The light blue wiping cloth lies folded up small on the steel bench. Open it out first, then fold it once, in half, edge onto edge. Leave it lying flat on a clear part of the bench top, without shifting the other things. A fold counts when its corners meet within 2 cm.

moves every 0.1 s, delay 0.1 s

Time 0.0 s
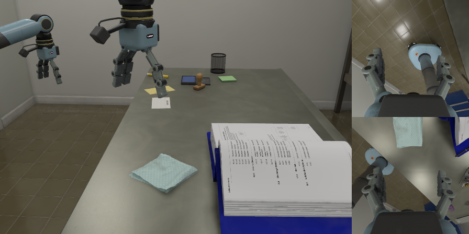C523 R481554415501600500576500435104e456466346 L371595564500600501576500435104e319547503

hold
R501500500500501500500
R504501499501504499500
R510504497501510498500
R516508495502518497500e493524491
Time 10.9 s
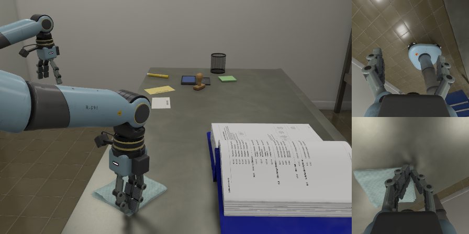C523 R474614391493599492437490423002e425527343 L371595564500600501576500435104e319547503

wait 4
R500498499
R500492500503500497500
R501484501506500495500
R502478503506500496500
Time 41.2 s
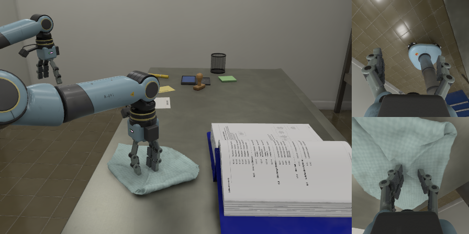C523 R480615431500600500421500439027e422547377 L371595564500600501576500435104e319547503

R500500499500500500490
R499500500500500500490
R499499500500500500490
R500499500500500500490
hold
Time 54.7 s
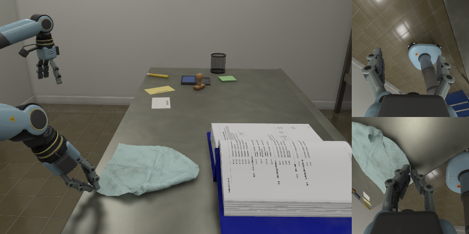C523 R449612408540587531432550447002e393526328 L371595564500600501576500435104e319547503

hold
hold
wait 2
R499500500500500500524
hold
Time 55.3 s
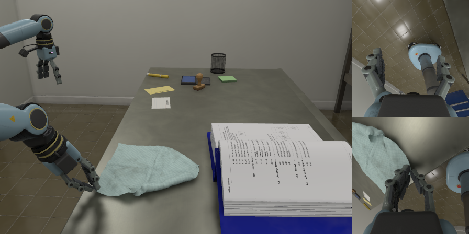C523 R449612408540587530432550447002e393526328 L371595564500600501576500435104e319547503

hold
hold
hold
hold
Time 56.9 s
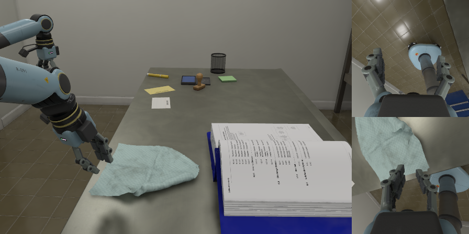C523 R458598412525592529457538418026e422510326 L371595564500600501576500435104e319547503

R520497511493483501500
R520496511493482501500
R520496511494482501500
R520496512494482501500
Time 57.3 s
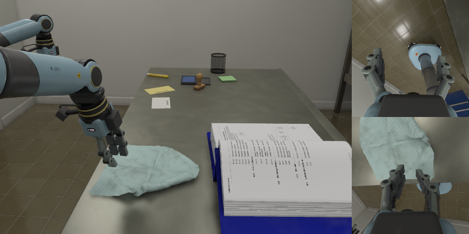C523 R465597416518595526476529407026e425514331 L371595564500600501576500435104e319547503

R520497511493483501500
R520497511493483501500
R520497511493482501500
R520497511493482501500
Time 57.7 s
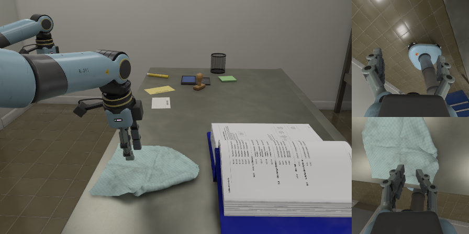C523 R474595421510598520500520402026e428523340 L371595564500600501576500435104e319547503

R520497511493483501500
R521496511493483501500
R521496511493483500500
R520497511494483500500
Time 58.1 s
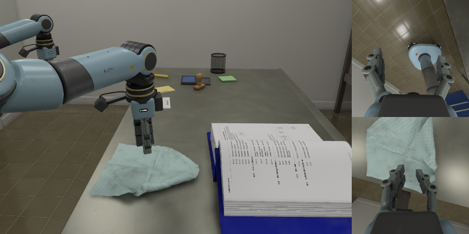C523 R483594425503599511525510404026e430533355 L371595564500600501576500435104e319547503

R520497511493482501500
R521496511493482501500
R517496510494485500500
R509498505
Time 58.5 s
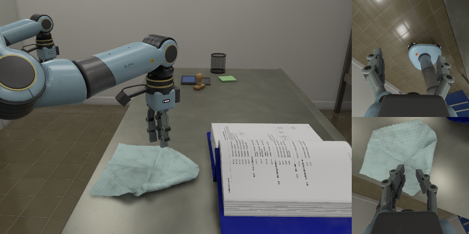C523 R492592430500600502549502413026e434538371 L371595564500600501576500435104e319547503

R502499501499498499500
hold
hold
R502517497500503500508
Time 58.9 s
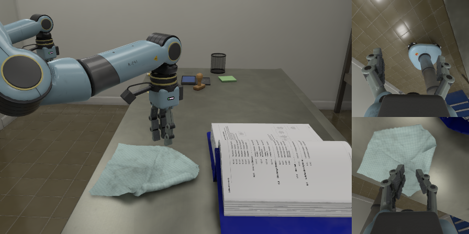C523 R493592431500600500553500415026e435538375 L371595563500600501576500435104e319547503

R503532495500505500500
R502536494500505500500
R502531495500504500500
R501525497
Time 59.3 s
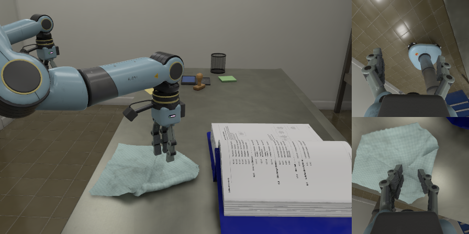C523 R494606429499600500547500412034e432541379 L371595564500600501576500435104e319547503

R500519499500501499500
R499517500
R500515499
R500509500
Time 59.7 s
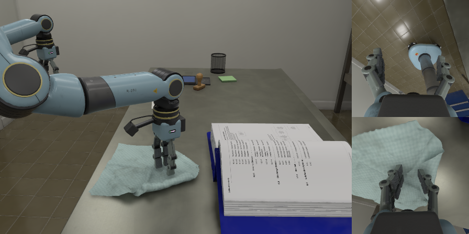C523 R494613428500600500546500411034e431542381 L371595564500600501576500435104e319547503

R499503500
hold
hold
hold
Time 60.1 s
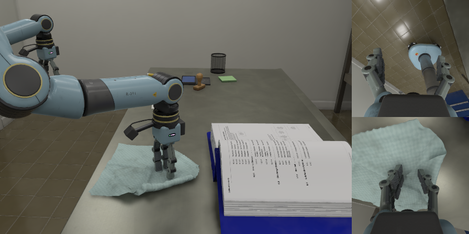C523 R494615429500600500546500411034e431542382 L371595564500600501576500435104e319547503

R500500500500500500490
R500500500500500500490
R500499500500500500490
R500499499500500500490
R500499500500500500490
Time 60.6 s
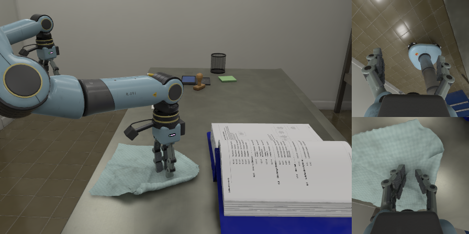C523 R494615429500600500546500411023e431542382 L371595564500600501576500435104e319547503

R500500500500500500492
R500500500500500500494
hold
R499499500500500500495
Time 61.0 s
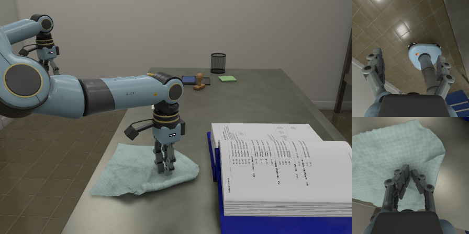C523 R494615429500600500546500411004e431542382 L371595564500600501576500435104e319547503

hold
hold
hold
hold
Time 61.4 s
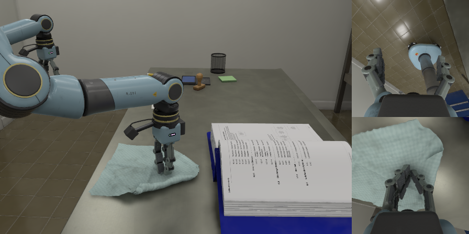C523 R494615429500600500546500411002e431542382 L371595564500600501576500435104e319547503

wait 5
R500498499
R501487497
R502478495
R502483497
R501493499
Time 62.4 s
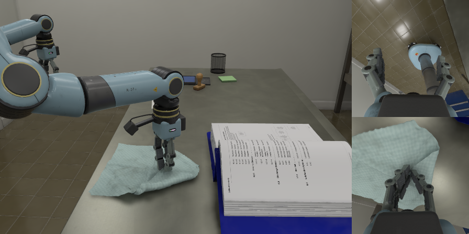C523 R495609427500600500546500411002e432541378 L371595564500600501576500435104e319547503

hold
hold
hold
hold
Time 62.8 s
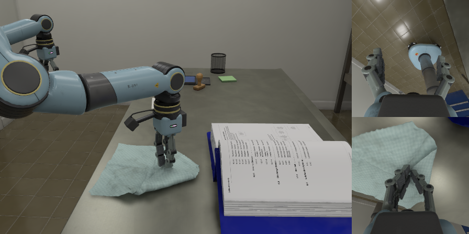C523 R495608427500600500546500411002e432541378 L371595564500600501576500435104e319547503

R507486487503500501500
R514473473505500503500
R519475463508500504500
R520487460510500505500
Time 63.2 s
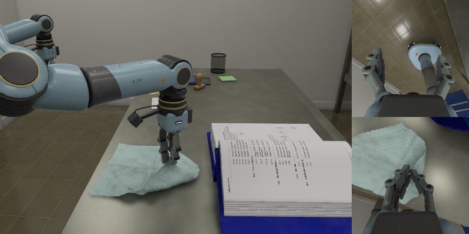C523 R499601420498600505546505412002e435537371 L371595564500600500576500435104e319547503

R520502459510501506500
R520514462509501505500
R518527467508500503500
R515533472506500502500
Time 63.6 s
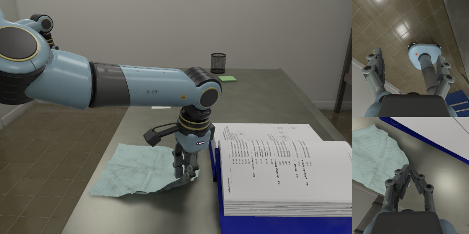C523 R507604404490598519545522413002e442527362 L371595564500600501576500435104e319547503

R507523484
R502508495
hold
hold
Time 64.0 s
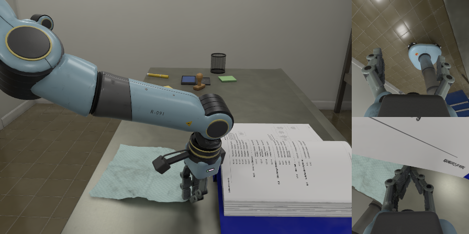C523 R510612398488597523544526414002e444527368 L371595564500600501576500435104e319547503

hold
hold
R499500500500500500516
hold
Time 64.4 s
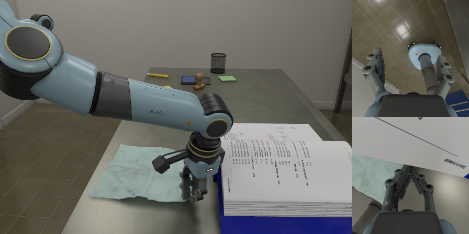C523 R510612398489597523544526414002e444527368 L371595564500600501576500435104e319547503

hold
R500499500
hold
hold
R501494498
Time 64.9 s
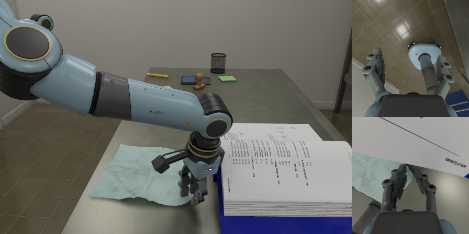C523 R510612398489597523544526414018e444527367 L371595564500600501576500435104e319547503

R503483495
R502473496
R499468502500502501500
R497472510499506501500
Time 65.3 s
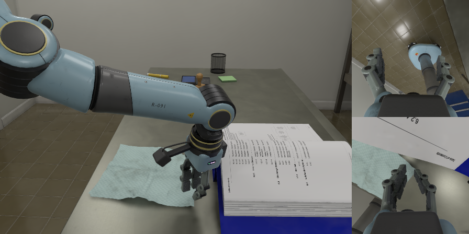C523 R511606397489597523544525414018e444525363 L371595564500600501576500435104e319547503

R496480516498510501500
R496489521498514501500
R497494522497517501500
R498497522497518501500
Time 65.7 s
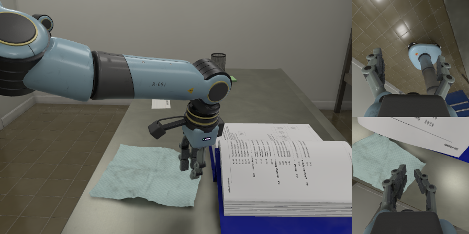C523 R509596404491597521529523407018e443523359 L371595564500600501576500435104e319547503

R497498523497519501500
R497498523496519501500
R497497523496519501500
R497497523496519501500
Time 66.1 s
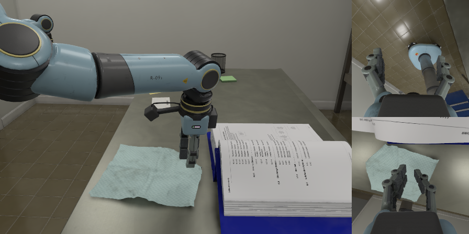C523 R508596412495598518505519402018e443526363 L371595564500600501576500435104e319547503

R498498522496519501500
R497498522496519501500
R497497523497519500500
R497497523497519500500
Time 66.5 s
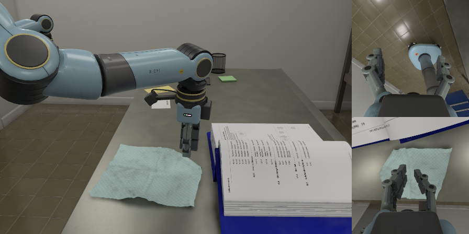C523 R507595422498599513477513404018e442531371 L371595564500600501576500435104e319547503

R497498522496519501500
R497498522496518501500
R497498523496518501500
R497497523496519501500
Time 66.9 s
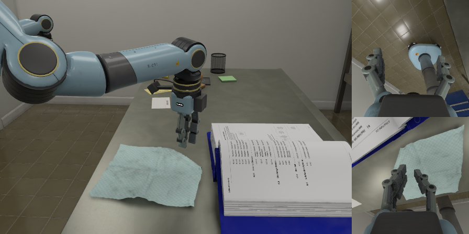C523 R506594432500600508451507413018e441534380 L371595564500600501576500435104e319547503

R497497522496519501500
R496497522496519500500
R496498522496519500500
R497498518497514500500
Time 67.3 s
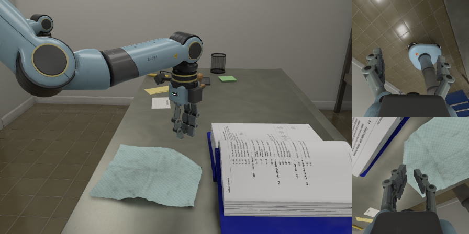C523 R505593441500600502428502430018e440536392 L371595564500600501576500435104e319547503

R499498509499507500500
hold
R500500499
hold
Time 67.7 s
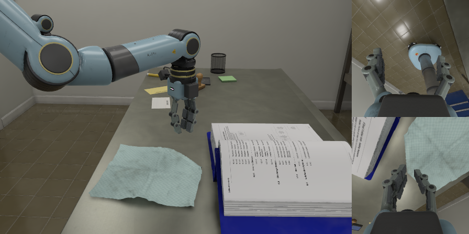C523 R505592446500600500419500441018e440536398 L371595564500600501576500435104e319547503

hold
R501515498500499500496
R503531496500498500500
R503538495
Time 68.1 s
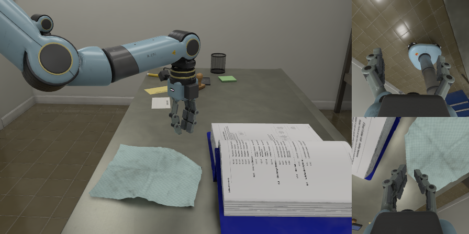C523 R505595446500600500420500440016e440536399 L371595564500600501576500435104e319547503

R503535497500499500500
R502529497500499500500
R501522498
R500516499
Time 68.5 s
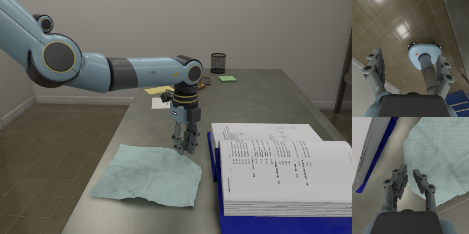C523 R506611444499600500421499439014e440535404 L371595564500600501576500435104e319547503

R500513499
hold
R500501500
hold
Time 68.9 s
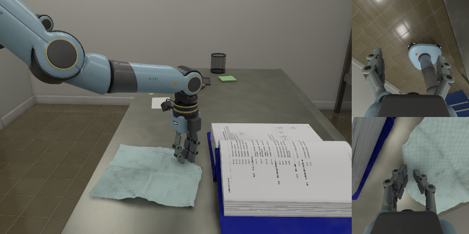C523 R506615444500600500421500438014e440535406 L371595564500600501576500435104e319547503

hold
hold
R499500500500500500493
R500500500500500500493
R500500500500500500494
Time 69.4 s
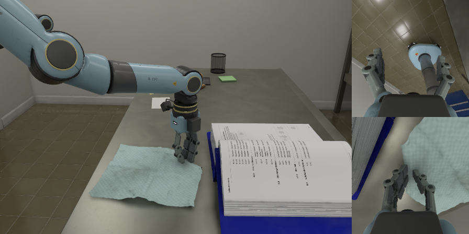C523 R506615444500600500421500439007e440535405 L371595564500600501576500435104e319547503

R500500500
hold
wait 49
R499490498503500497500
R497481496505500494500
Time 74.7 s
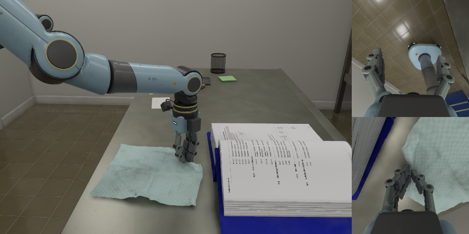C523 R506615444500600500421500438003e440535406 L371595564500600501576500435104e319547503

R493477493507500491500
R490478492509500489500
R488481491510500487500
R487483490511500487500
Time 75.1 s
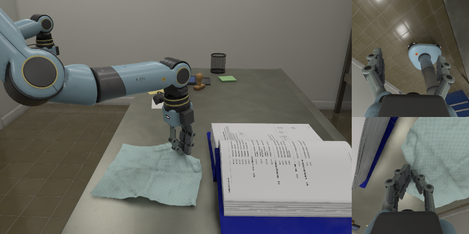C523 R504607442512599509422515439003e433541388 L371595564500600500576500435104e319547503

R485486488511500487500
R484488487511500487500
R482491486511500487500
R482493487510499488500
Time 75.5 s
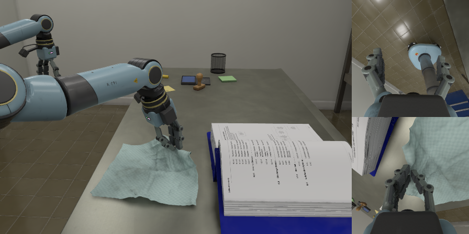C523 R498600437532592524427539444003e425541365 L371595564500600500576500435104e319547503

R487496492507499492500
hold
hold
hold
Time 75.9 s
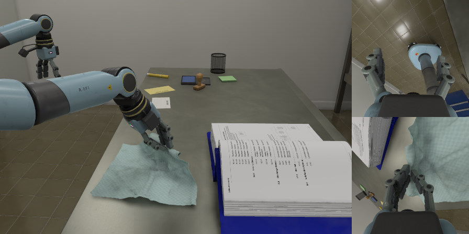C523 R493599434542585533434553448003e420538353 L370595564500600501576500435104e319547503

hold
hold
hold
hold
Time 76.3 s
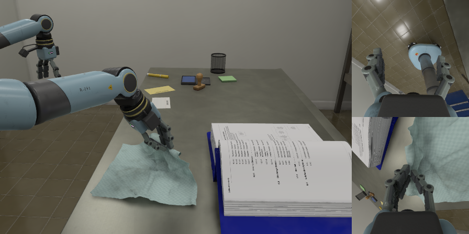C523 R493599434542585533433553448003e420538353 L371595564500600501576500435104e319547503

hold
hold
R490504491503500496500
R480508484506500493500
R476513481506500493500
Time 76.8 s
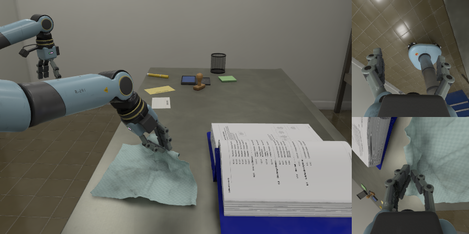C523 R489601431546581536436558450003e416536347 L371595564500600500576500435104e319547503

R478517484504500495500
R482523487503500497500
R486525489501500498500
R492517493
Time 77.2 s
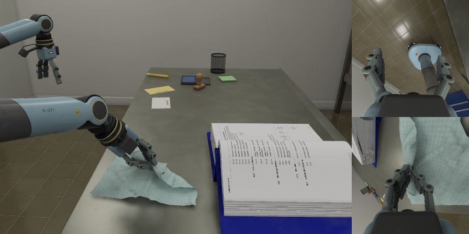C523 R482608425550577539439564453003e409536343 L371595564500600501576500435104e319547503

R497506498
R500500500500500500500
hold
R500499500500500500513
hold
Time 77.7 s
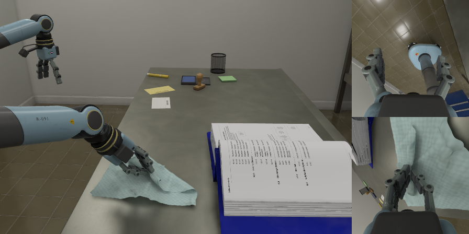C523 R481611424551577539440564453003e406537343 L371595564500600501576500435104e319547503

hold
hold
R499498499
R497491497500500501500
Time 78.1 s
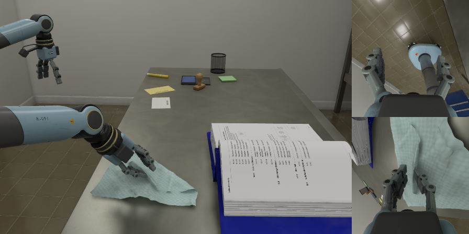C523 R481611424551577539440564453016e406537343 L371595564500600501576500435104e319547503

R496483496498500502500
R499481500495500506500
R505483505493500510500
R510485508491500513500
